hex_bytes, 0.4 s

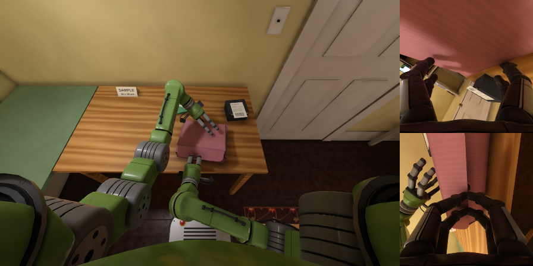R -20 648 271, 11 54 83, -10 84 -54, 0, tips 18 -4 145, 18 6 145, -18 6 146, -18 -3 144. L 47 642 466, 61 77 -18, -30 43 85, 120, tips 18 68 146, 18 -68 146, -18 -68 147, -18 68 146. Base. Head 0 57. Camera 740, 0 84 54, 100 0 0

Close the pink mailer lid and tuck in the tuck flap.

7F57667D6800800800FFF8008008008008008008008008008008008007E38077E08708007932B5800800800800800800800800800800800800800800800800800
